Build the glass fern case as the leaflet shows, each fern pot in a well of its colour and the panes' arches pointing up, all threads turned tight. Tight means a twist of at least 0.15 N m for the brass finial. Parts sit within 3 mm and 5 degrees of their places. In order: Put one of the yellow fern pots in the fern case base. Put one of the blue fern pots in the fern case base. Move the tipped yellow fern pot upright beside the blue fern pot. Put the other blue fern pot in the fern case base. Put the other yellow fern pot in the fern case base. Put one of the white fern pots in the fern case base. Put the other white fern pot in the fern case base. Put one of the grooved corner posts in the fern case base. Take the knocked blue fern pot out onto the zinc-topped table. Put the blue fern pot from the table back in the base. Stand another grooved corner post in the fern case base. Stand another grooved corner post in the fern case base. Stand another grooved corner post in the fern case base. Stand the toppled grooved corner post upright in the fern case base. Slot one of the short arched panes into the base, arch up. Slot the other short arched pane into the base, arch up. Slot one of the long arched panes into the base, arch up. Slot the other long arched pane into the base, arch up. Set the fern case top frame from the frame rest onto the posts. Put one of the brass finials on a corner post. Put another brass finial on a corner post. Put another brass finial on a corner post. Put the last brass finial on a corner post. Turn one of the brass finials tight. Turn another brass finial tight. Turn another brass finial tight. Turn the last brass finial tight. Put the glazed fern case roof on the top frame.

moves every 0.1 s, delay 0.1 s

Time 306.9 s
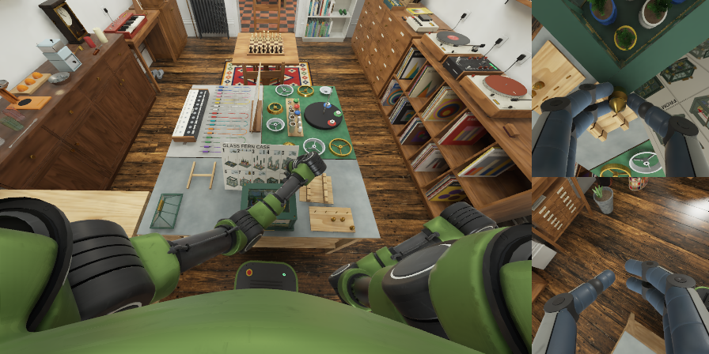C559 R664654265542574448418506443012t500485646i512514647m488514647e561655246 L530692355503600497431504572014t500515645i512483646m488485646e479641283

hold
L499499499
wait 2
L499500499
L499502499
L499503499
L499503499501502500500
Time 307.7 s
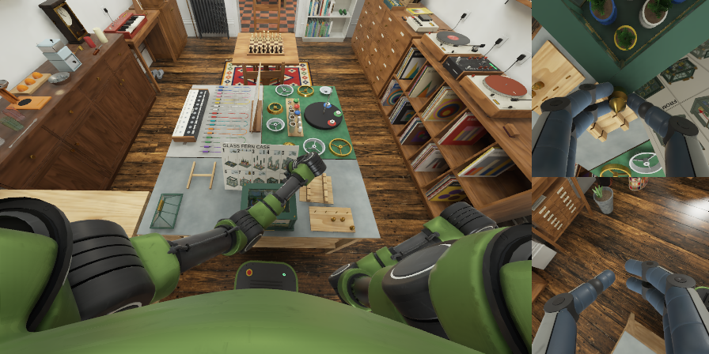C559 R664654265542574448418506443012t500485646i512514647m488514647e561655246 L530693355503600497431504572014t500515645i512483646m488485646e479641283

L499501499501513500500
L499500499500527500500
L500500500500538500500
L500500500500542500500
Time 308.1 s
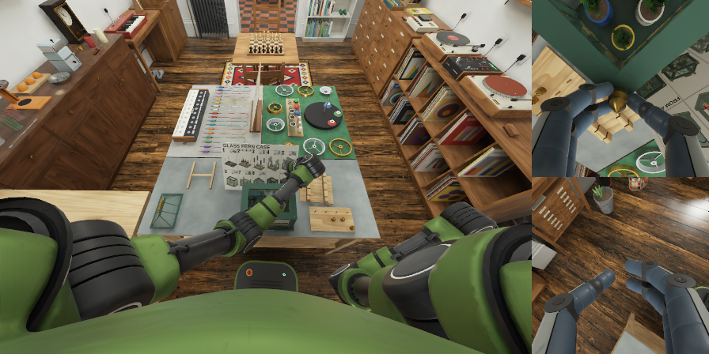C559 R664654265542574448418506443012t500485646i512514647m488514647e561655247 L531694355502600497440504580014t500515645i512483646m488485646e478642282

L499500499501543500500
L499500499501544499500
L499500499501544499500
L499500499500544499500
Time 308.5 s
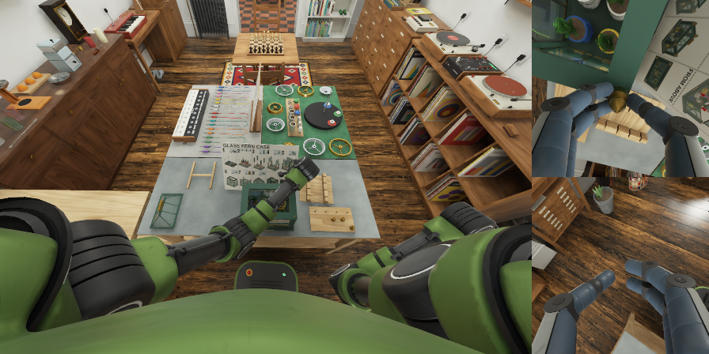C559 R664654265542574448418506443012t500485646i512514647m488514647e561655247 L531694355500600496485504599013t500515645i512483646m488486646e473646278

L499500499500543500500
L499500499500541500500
L499500500501529499500
L499500500501516499500t500493499i500508497
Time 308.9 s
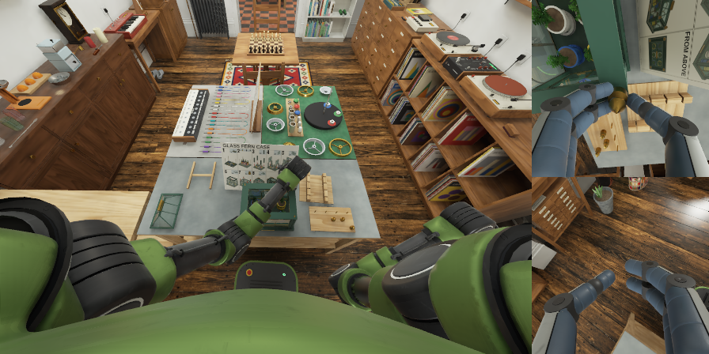C559 R664654265542574448418506443012t500485646i512514647m488514647e561655247 L531694355499600496529504596013t500515645i512483646m488486646e468648276

hold
hold
L498500500
hold
